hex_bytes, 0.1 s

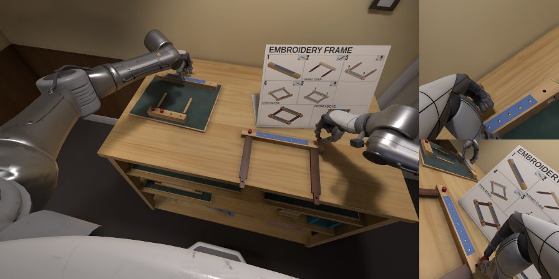R 388 564 400, -1 100 4, -36 -5 93, 1, tips 17 38 134, 17 63 135, 7 48 68, -11 47 60. L -108 575 759, 11 99 0, -30 3 -95, 46, tips 14 -20 134, 24 -82 135, 6 -82 135, -11 -82 131. Base. Head 13 55. Camera 632, 0 82 57, 100 0 0

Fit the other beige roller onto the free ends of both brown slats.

800800800800800800FFF8008008008008008008008008008008008007F28038008008008008F5800800800800800800800800800800800800800800800800800
